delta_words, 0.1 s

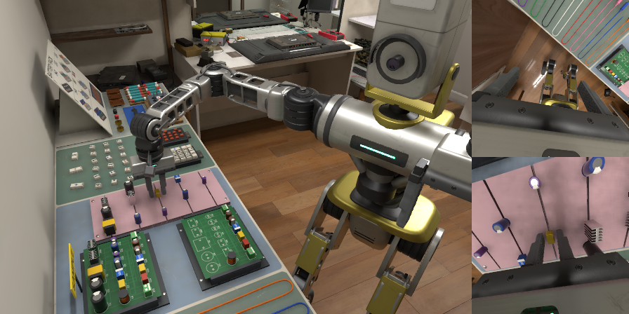R -221 623 726, 0 100 0, -92 0 -40, 24. L 265 313 274, 0 100 0, -75 0 66, 110. Base. Camera 639, 0 57 82, 100 0 0

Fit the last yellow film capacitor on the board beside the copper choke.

R ccw 1 L right 0 B500500500
